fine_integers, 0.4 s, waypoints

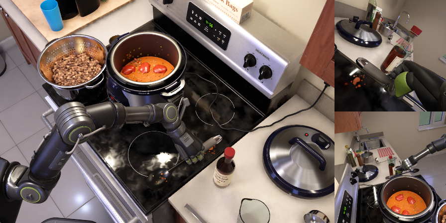R 283 -628 93, 12 -13 -98, -70 -72 1, 15, tips 16 37 112, 24 70 114, 7 66 115, -11 65 112, -28 66 100. Camera -281 -598 1198, 55 7 -83, 9 -100 -2
28296,-62814,9311,28341,-11502,2510,1492,1610,3686,11182,2413,7022,11369,657,6574,11537,-1119,6503,11167,-2795,6649,9953

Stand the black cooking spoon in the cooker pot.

28672,-62882,9935,28285,-11632,2601,0,2110,6586,9582,2413,5921,11168,557,4774,10737,-1119,6494,11168,-2788,6642,10001
